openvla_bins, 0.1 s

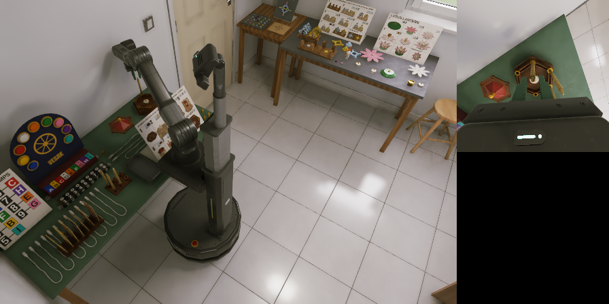R -600 -495 1999, -1 62 78, 86 -39 33, 24. Base. Camera 1469, 1 -62 -78

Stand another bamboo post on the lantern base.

127 130 113 128 128 128 64 128 128 128
